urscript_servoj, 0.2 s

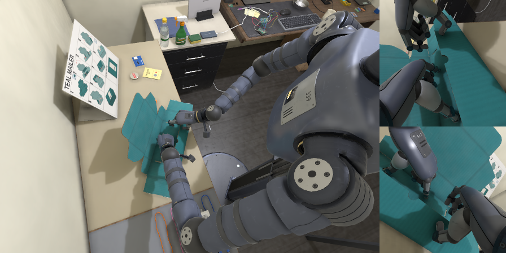R joints 19 25 -75 90 -28 -47 79, 432 -23 862, 25 9 -97, 92 29 26, 26, tips 17 19 106, 16 76 107, 6 44 74, -10 40 66, -22 39 60. L joints 29 33 -75 81 41 -24 -24, 452 91 832, 26 8 -96, -31 95 0, 73, tips 16 13 123, 14 -105 124, 6 -44 75, -10 -40 66, -21 -39 60. Torso joints 922. Base. Camera 313 380 1747, 6 -44 -90, -92 -38 12
servoj([0.3309, 0.4384, -1.3148, 1.5705, -0.4921, -0.8190, 1.3791]) # right
rq_move(186) # right
set_thumb([0.017, 0.019, 0.106]) # right
set_index([0.016, 0.076, 0.107]) # right
set_middle([0.006, 0.044, 0.074]) # right
set_ring([-0.010, 0.040, 0.066]) # right
set_little([-0.022, 0.039, 0.060]) # right
servoj([0.5062, 0.5754, -1.3102, 1.4142, 0.7103, -0.4166, -0.4124]) # left
rq_move(62) # left
set_thumb([0.016, 0.013, 0.123]) # left
set_index([0.014, -0.105, 0.124]) # left
set_middle([0.006, -0.044, 0.075]) # left
set_ring([-0.010, -0.040, 0.066]) # left
set_little([-0.021, -0.039, 0.060]) # left
set_torso([0.922])
set_base([0.000, 0.000, 0.0000])

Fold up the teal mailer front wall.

servoj([0.3447, 0.4234, -1.3084, 1.5357, -0.4756, -0.8064, 1.3759]) # right
rq_move(188) # right
set_thumb([0.015, 0.019, 0.105]) # right
set_middle([0.006, 0.043, 0.075]) # right
set_ring([-0.010, 0.040, 0.067]) # right
set_little([-0.021, 0.039, 0.060]) # right
servoj([0.5285, 0.5625, -1.3630, 1.3464, 0.7869, -0.3664, -0.4675]) # left
rq_move(102) # left
set_thumb([0.018, -0.007, 0.128]) # left
set_index([0.019, -0.091, 0.128]) # left
set_middle([0.006, -0.043, 0.075]) # left
set_torso([0.921])
set_base([0.000, 0.000, 0.0001])
